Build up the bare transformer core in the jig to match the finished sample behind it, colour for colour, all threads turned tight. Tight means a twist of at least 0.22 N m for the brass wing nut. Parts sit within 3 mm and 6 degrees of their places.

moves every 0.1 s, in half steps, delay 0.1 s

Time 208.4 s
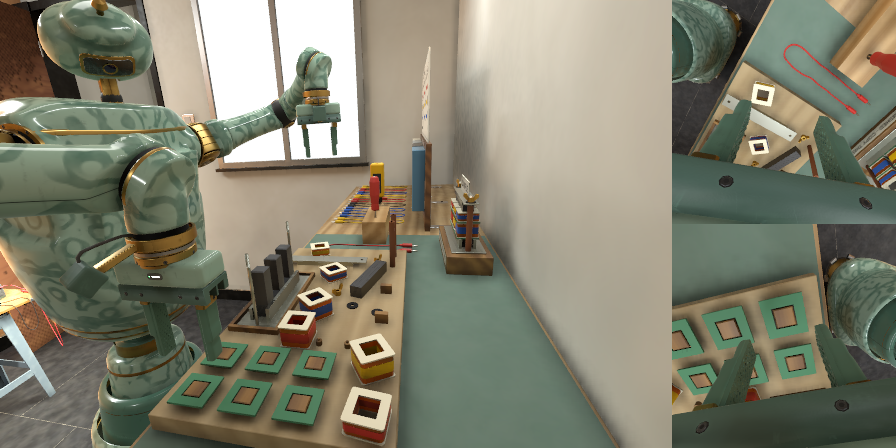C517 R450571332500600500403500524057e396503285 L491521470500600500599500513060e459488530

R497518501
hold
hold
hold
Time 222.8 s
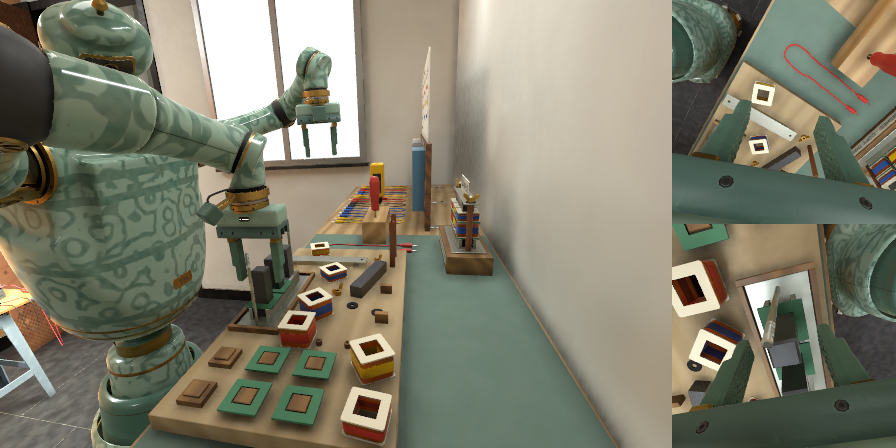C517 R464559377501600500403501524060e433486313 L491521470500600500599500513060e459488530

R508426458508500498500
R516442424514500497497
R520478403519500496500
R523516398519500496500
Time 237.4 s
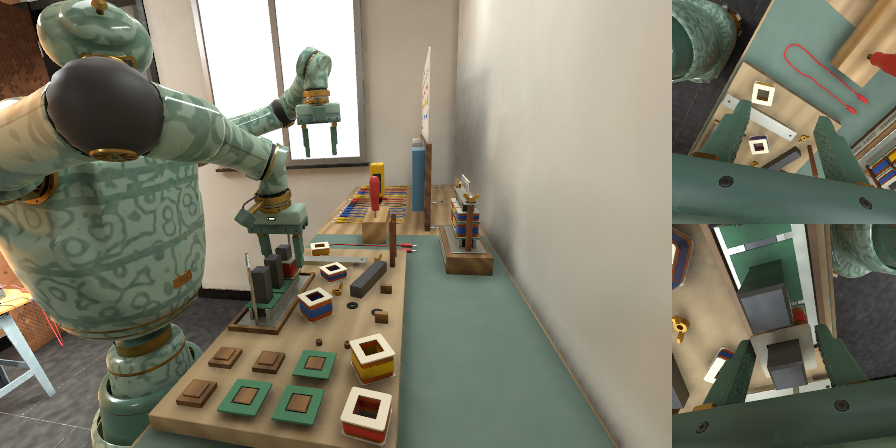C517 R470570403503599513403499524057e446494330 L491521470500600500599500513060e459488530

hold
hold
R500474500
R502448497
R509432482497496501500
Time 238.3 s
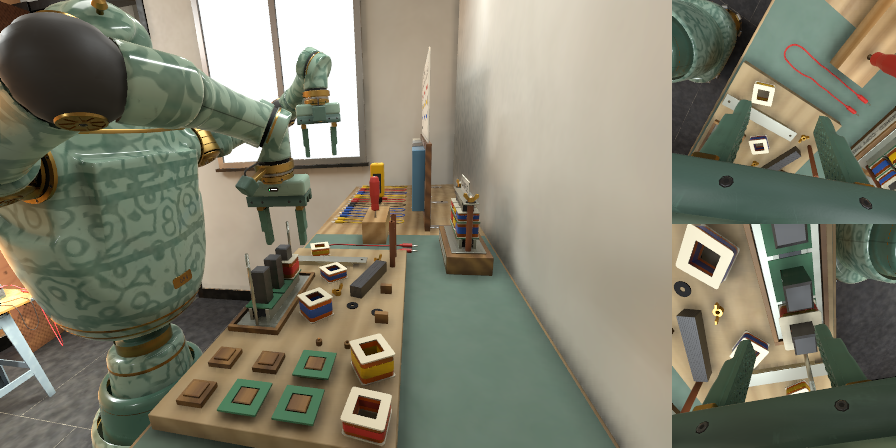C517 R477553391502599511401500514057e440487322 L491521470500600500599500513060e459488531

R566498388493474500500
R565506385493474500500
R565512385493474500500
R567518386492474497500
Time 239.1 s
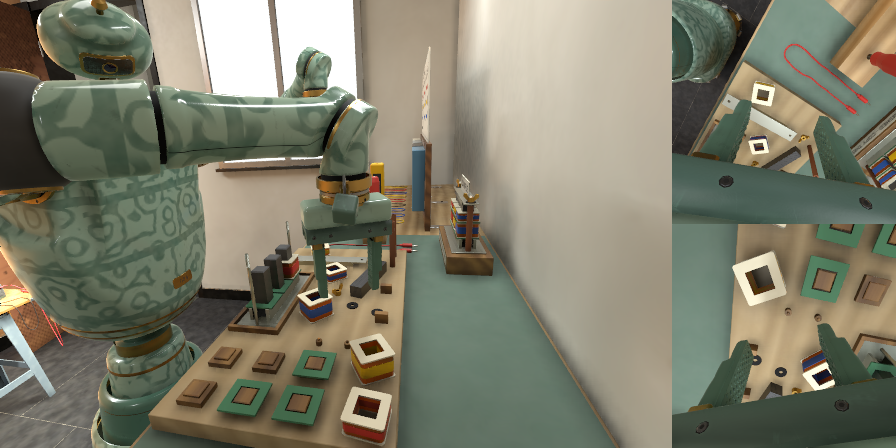C517 R503559346498600502402499478062e438500314 L491521470500600500599500513060e459488531

R516546472e503522502
R504528493
hold
hold
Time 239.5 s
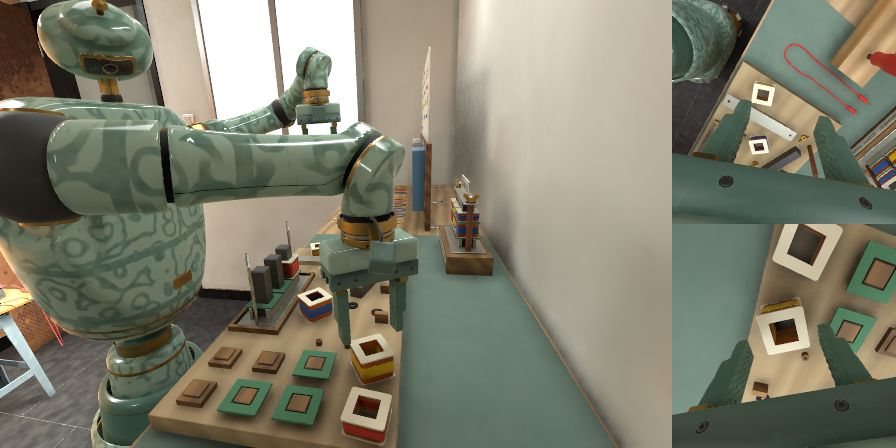C517 R507568338500600500404500472062e439506315 L491521470500600500599500513060e459488530

R500500500500500500500
hold
hold
R498516503
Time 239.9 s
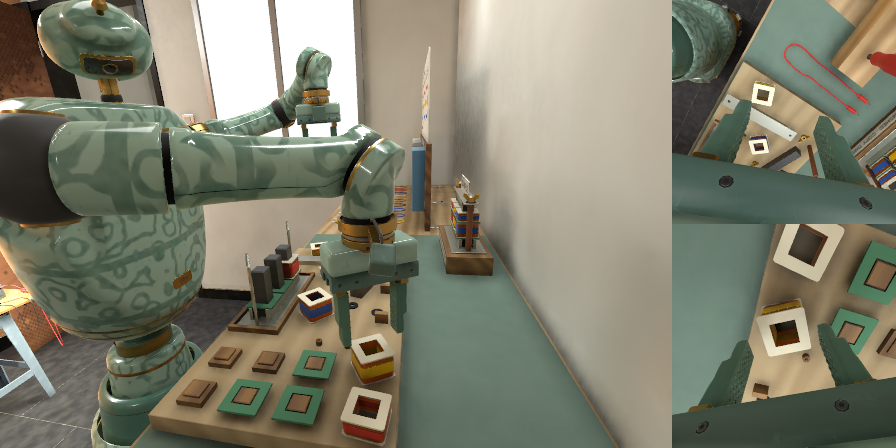C517 R507568338500600500404500472062e439506315 L491521470500600500599500513060e459488530

R497534505
R496536502
R500528500
R498522499
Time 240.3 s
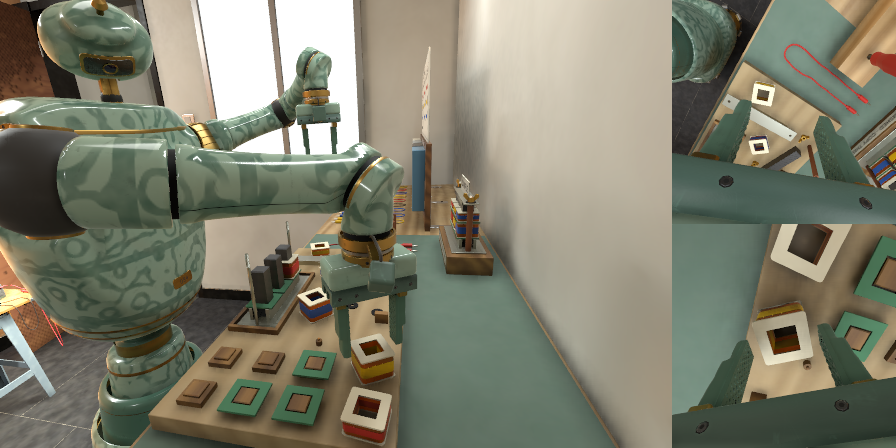C517 R507574338500600500404500472062e439509315 L491521470500600500599500513060e459488530

R500514500
R500506500
hold
hold
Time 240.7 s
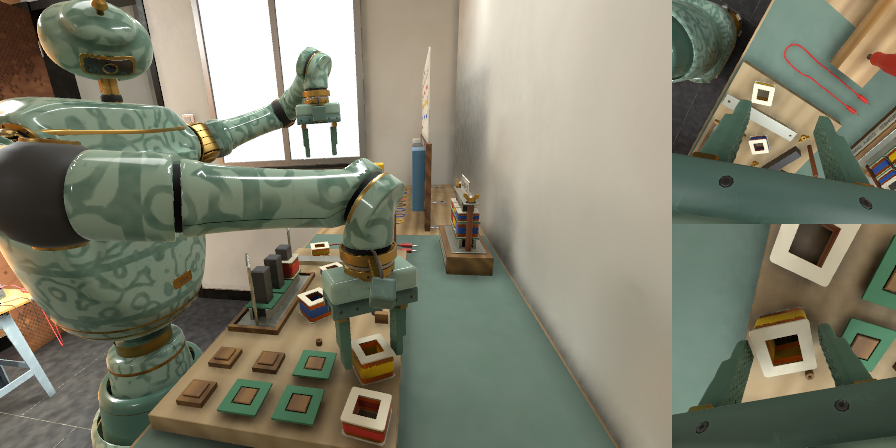C517 R507578338500600500404500472062e439511316 L491521470500600500599500513060e459488530

R497500501500500500480
hold
hold
hold
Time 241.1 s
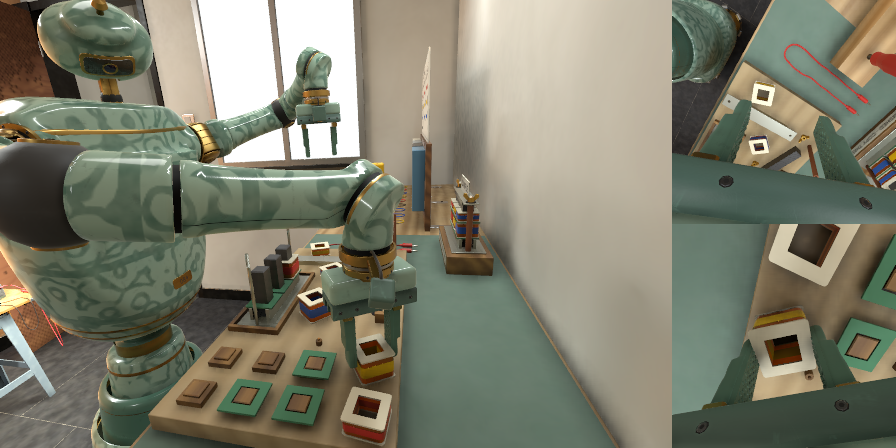C517 R507578338500600500404500472047e439511316 L491521470500600500599500513060e459488530

hold
R500498500501500498495
hold
R500498500500500500500
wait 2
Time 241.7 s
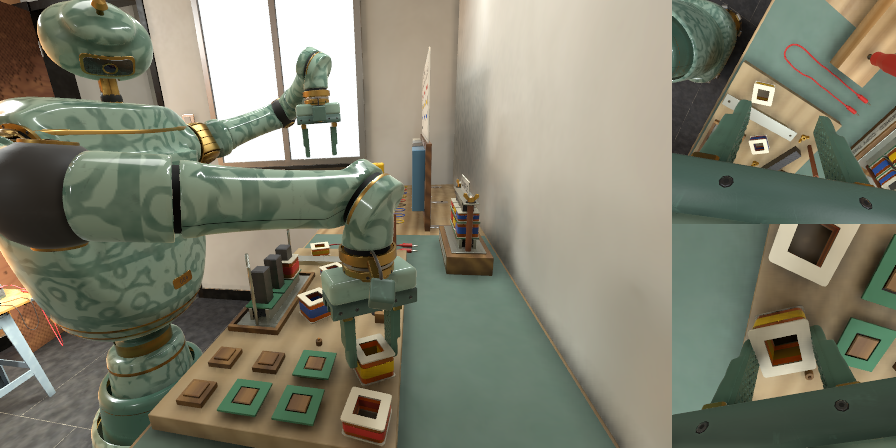C517 R507578338500600500404499472047e439511315 L491521470500600500599500513060e459488530

R496482502
R491462511500504500500
R473442535500510500500
R451430561500516500500
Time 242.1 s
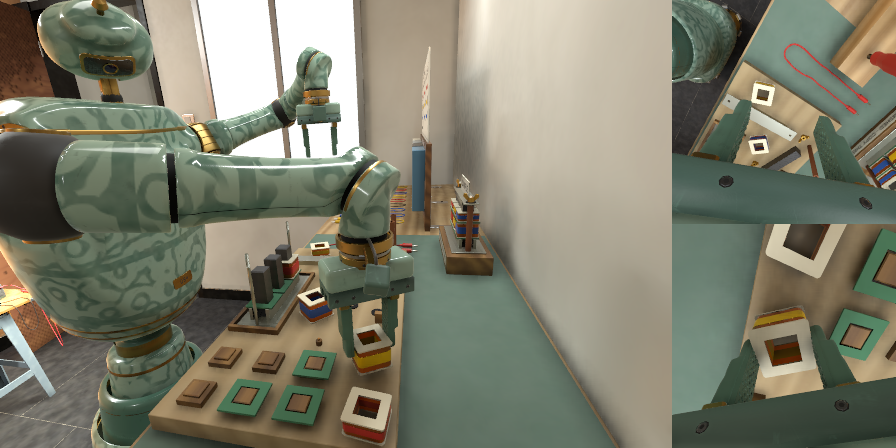C517 R506573340500600500403500474047e439509315 L491521469500600500599500513060e459488530

R434430579500522500500e487440487
R428436589501526503500e491436499
R424442594501528503500e496438509
R423444596501528503500e500438519
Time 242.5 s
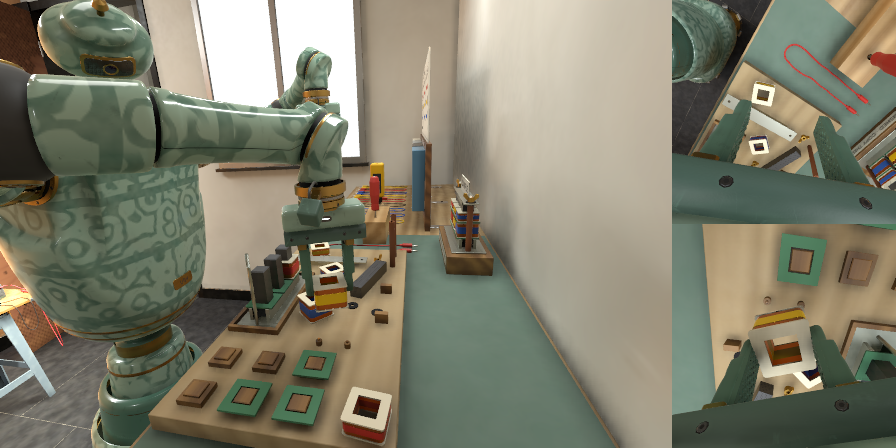C517 R491557360501600499400501494047e436494313 L491521470500600500599500513060e459488530

R422452597501528503500e505438529
R420456601501528503500
R421468599501528503500
R425480592502526501500
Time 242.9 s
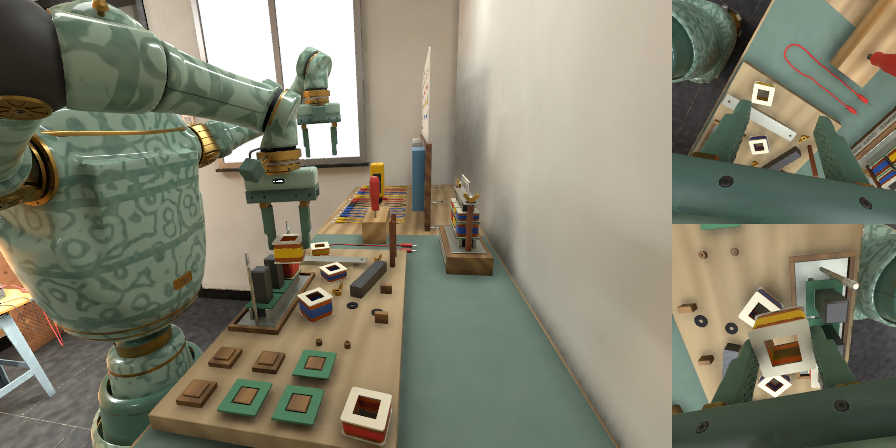C517 R474548381500600499401500515047e437481320 L491521470500600500599500513060e459488530

R448502564502518501500
R474520533502510501500
R490520512
hold
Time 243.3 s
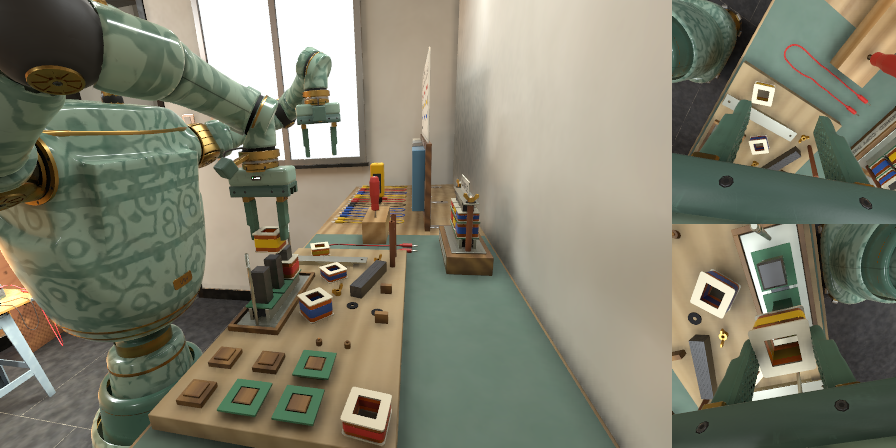C517 R467551390500600500403500524047e439478325 L491521470500600500599500513060e459488530

hold
hold
R497506501499500502500
R497516501497500501500
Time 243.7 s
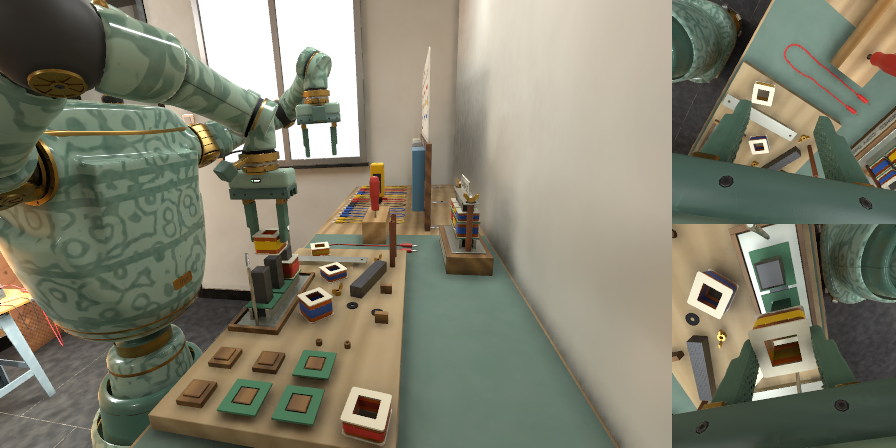C517 R467552391499600500403499524047e440479326 L491521470500600500599500513060e459488530

R499520502
R499522502
R498534499
R498546499
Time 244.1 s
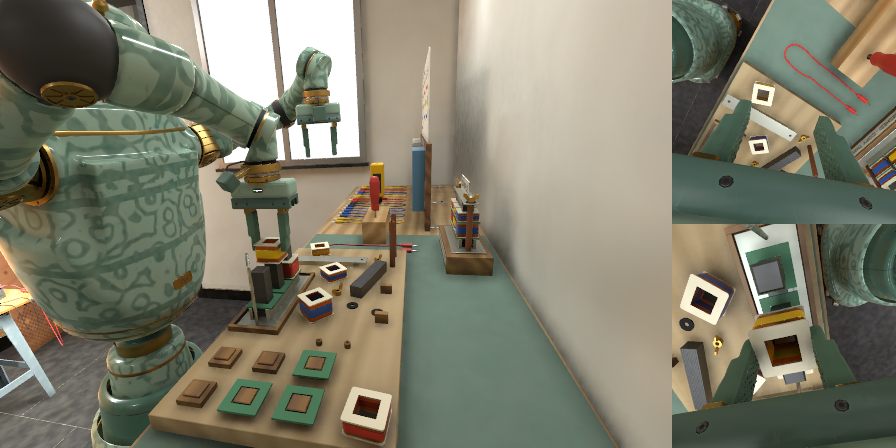C517 R467556391500600499403500524047e441481327 L491521470500600500599500513060e459488530

R499552502
R499550502
R499534502
R499520502
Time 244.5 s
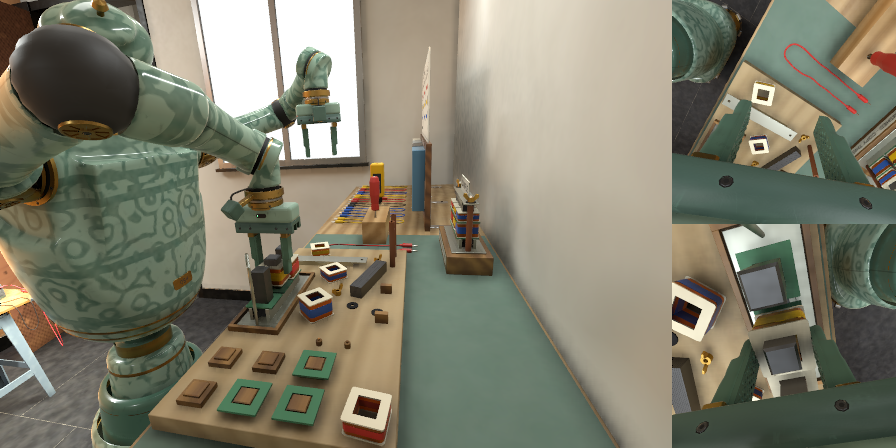C517 R467568390499600499403500524047e443488327 L491521469500600500599500513060e459488530

hold
hold
hold
R499500502500500500510
hold
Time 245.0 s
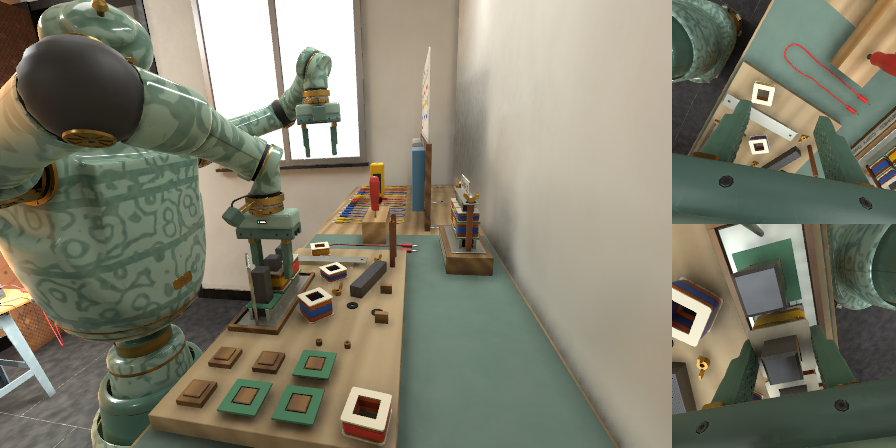C517 R467570391500600499403500524047e444490327 L491521469500600500599500513060e459488530

hold
hold
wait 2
R498478499
R498454499
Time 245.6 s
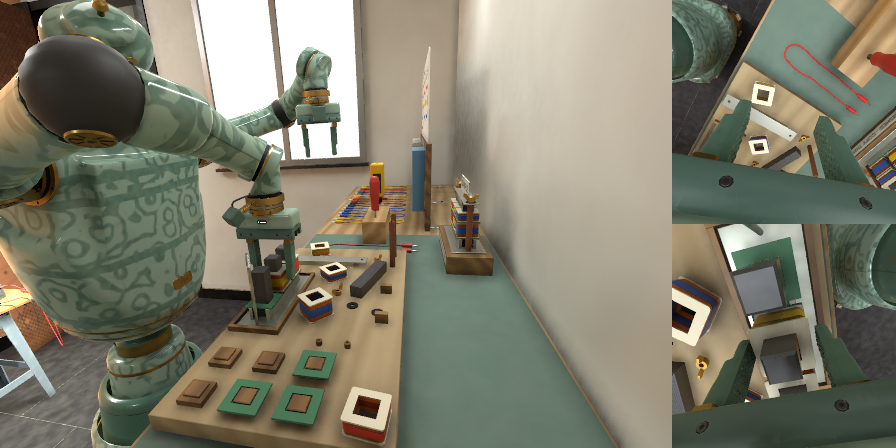C517 R467570391500600499403500524057e444490327 L491521470500600500599500513060e459488530

R501434498500502500500
R507428493500508500503
R529440478500532500500
R548464462500556500505
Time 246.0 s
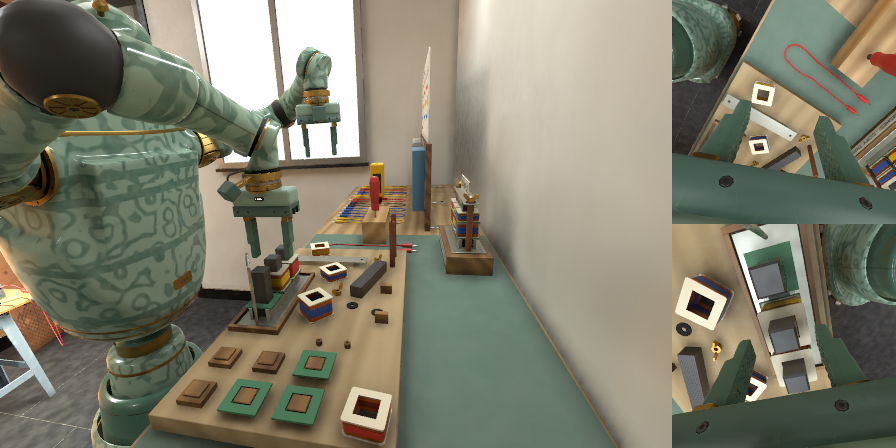C517 R468557390500600499404500526058e441482326 L491521470500600500599500513060e459488530

R559498453500568500500
R562526452500570500500
R557550456500564500500
R548562462501554498500
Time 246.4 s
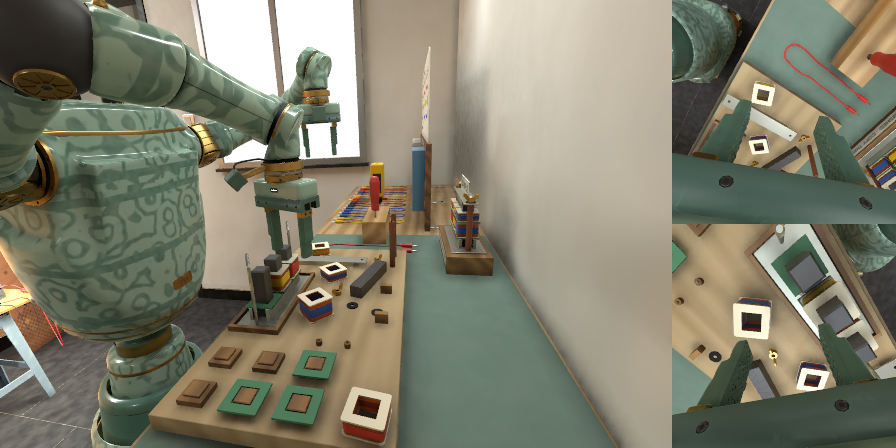C517 R479556381499600500426500567063e439480324 L491521470500600500599500513060e459488530

R528558475499534497500
R509544489
R500522500500502500500
R499506502
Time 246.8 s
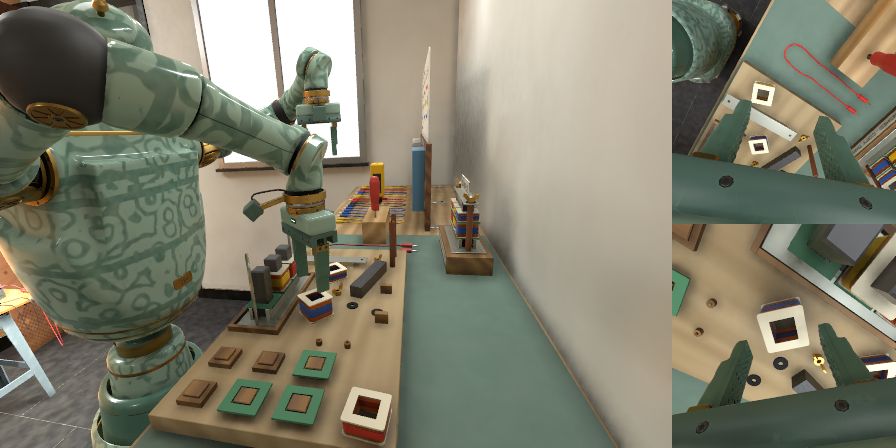C517 R486568375500600499447500585063e442487324 L491521470500600500599500513060e459488530

hold
hold
R500516500
R502534501501500498500
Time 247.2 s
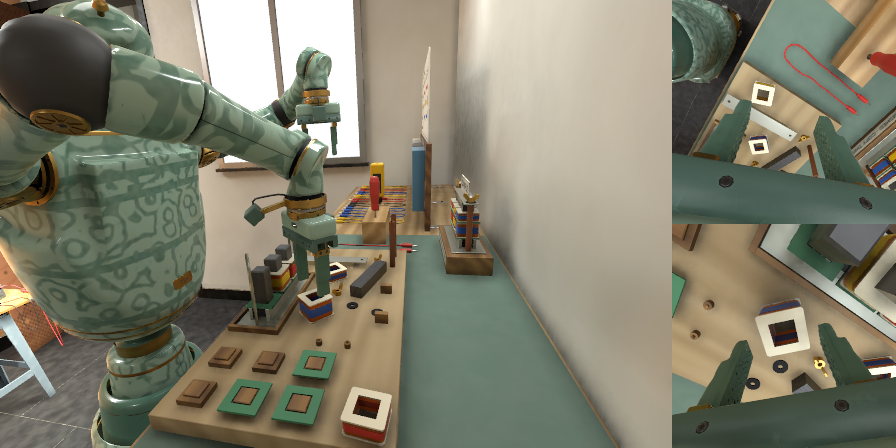C517 R486569375500600500447500585063e442487324 L491521470500600500599500513060e459488530

R502538501
R500530500
R499520502
R498512499
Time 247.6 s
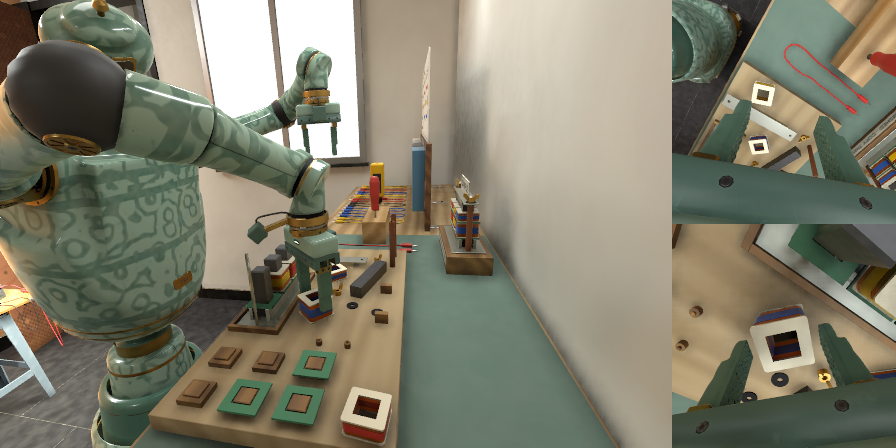C517 R487576375500600500447500585063e443492325 L491521470500600500599500513060e459488530

R498506499
hold
hold
R499500502500500500479
hold
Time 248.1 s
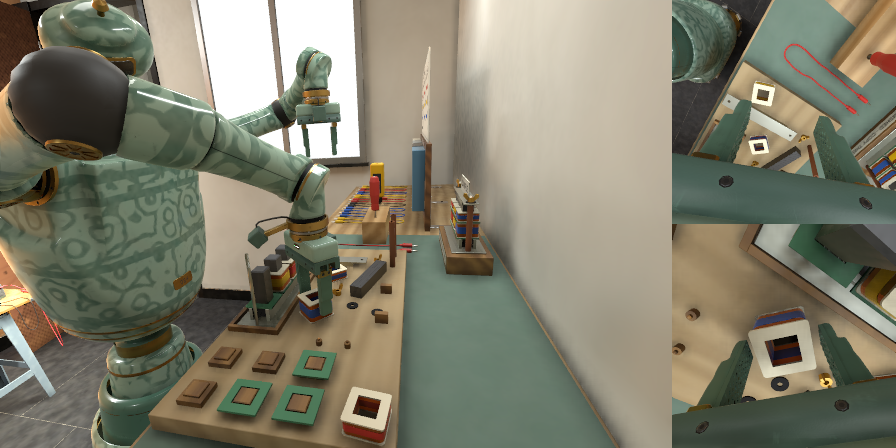C517 R487577375500600500447500585063e443493325 L491521470500600500599500513060e459488530

hold
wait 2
R498498499500500500495
Re501492506
hold
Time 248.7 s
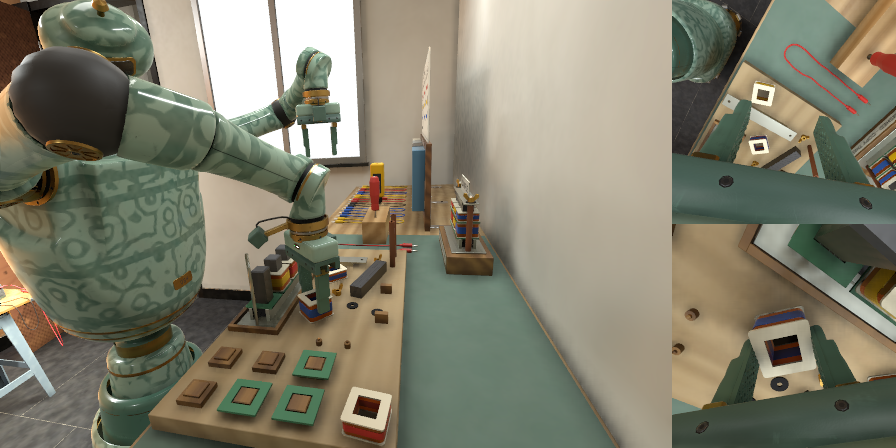C517 R487577375500600500447500585047e444493325 L491521470500600500599500513060e459488530

hold
R500482500
R497460501
R490426501498492499500
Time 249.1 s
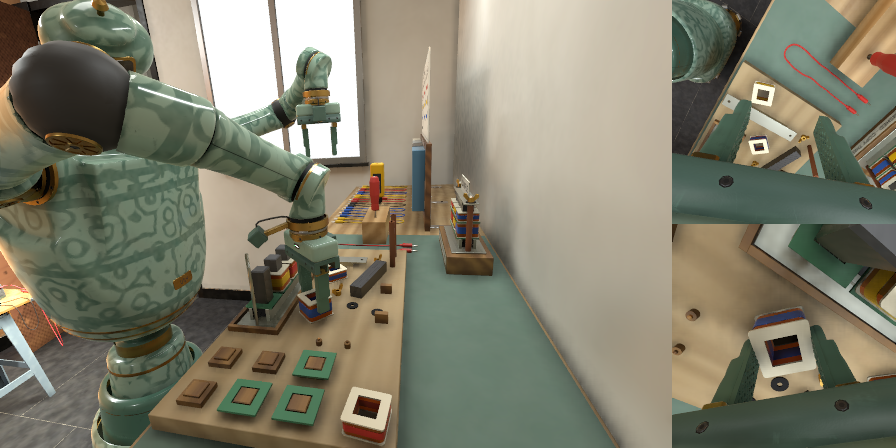C517 R487576375500600500447500585047e443491325 L491521470500600500599500513060e459488530

R477398502498480499500
R460386503500462500500
R442386505500444500500
R426400504499432502500
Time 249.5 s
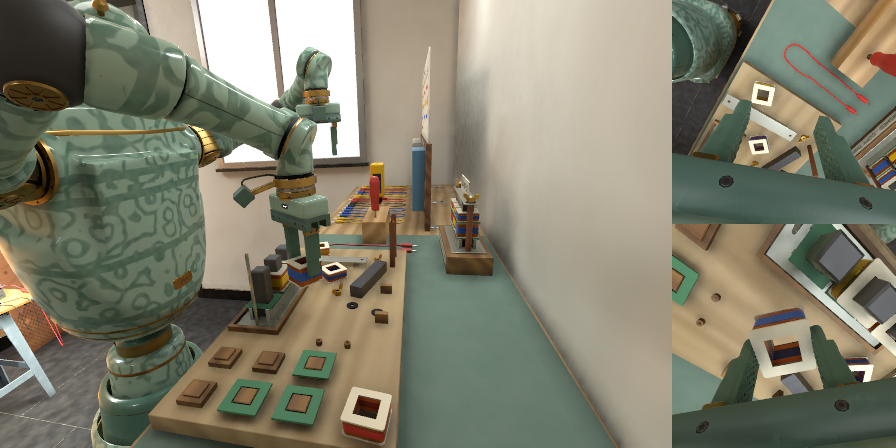C517 R482557376501600500434501575047e438480322 L491521470500600500599500513060e459488530

R418422504499426502500
R433474504499436502500
R450522503499452502500
R473546501501474503500
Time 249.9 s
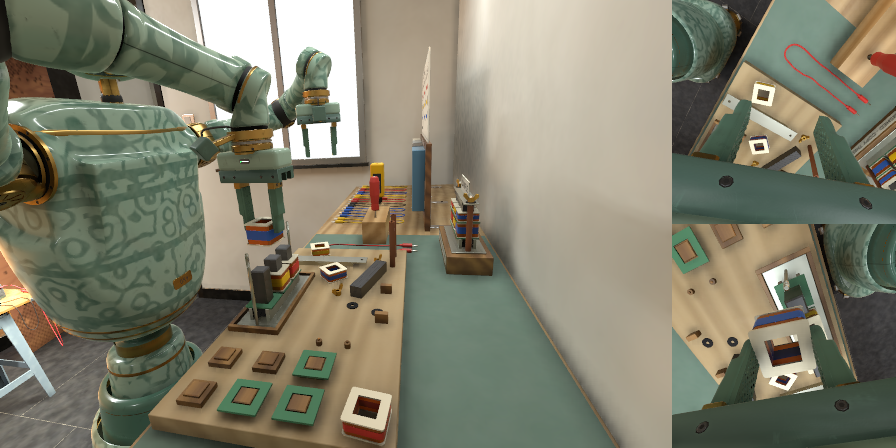C517 R466543377501600500405501531047e430476314 L490521470500600500599500513060e459488530

R490544501
R497526501500498500500
hold
hold
